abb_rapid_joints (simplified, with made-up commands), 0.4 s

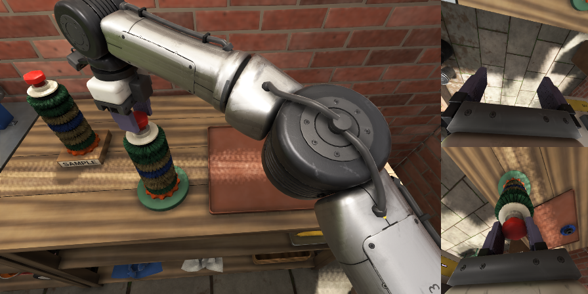R joints 108 -14 -92 44 106 -98 169, 572 145 283, 0 0 -100, 94 -35 0, 41. L joints 137 78 -100 120 118 -116 48, 330 400 346, 0 0 -100, 0 -100 0, 94. Torso joints 232. Camera 237 -5 577, 64 -4 -77, -6 -100 0
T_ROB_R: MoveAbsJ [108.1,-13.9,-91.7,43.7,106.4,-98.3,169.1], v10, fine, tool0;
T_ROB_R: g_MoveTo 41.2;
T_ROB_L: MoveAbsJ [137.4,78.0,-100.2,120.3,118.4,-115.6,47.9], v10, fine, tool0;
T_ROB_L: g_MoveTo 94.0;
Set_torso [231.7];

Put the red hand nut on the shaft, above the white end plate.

T_ROB_R: MoveAbsJ [108.1,-14.1,-91.7,43.5,106.4,-98.4,169.0], v10, fine, tool0;
T_ROB_R: g_MoveTo 53.2;
